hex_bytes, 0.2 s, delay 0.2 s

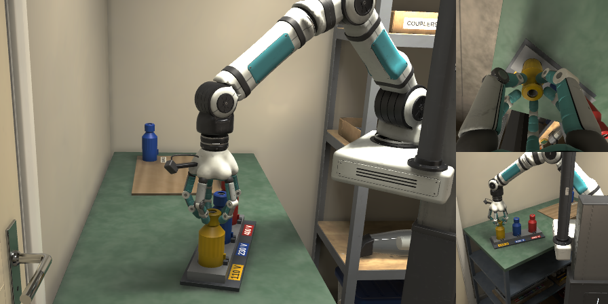R -16 431 1019, 0 100 0, 44 0 90, 42, tips 0 -28 146, 25 -10 146, 21 20 146, -15 27 146, -29 -8 146. Base. Camera 581, 1 27 96, 100 -4 0

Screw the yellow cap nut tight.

7FF8047ED800800800B298007F380C8008008007F2809808800800800800800800800800800
